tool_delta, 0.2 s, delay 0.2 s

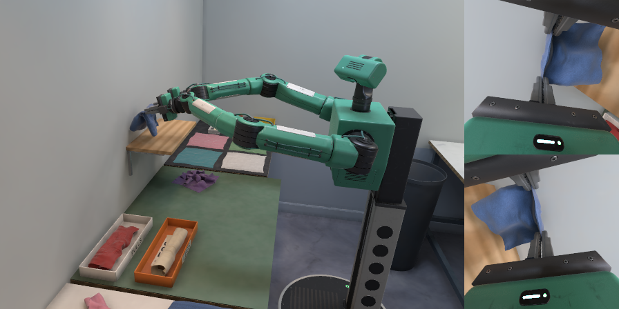R -326 490 1687, -95 30 4, -29 -95 6, 4. L -346 490 1590, -91 29 28, 29 96 -5, 2. Base. Camera 1754, 2 39 92, 100 -5 0

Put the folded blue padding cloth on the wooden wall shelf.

R492499533492499500501 L500502533507500502501 B500500500
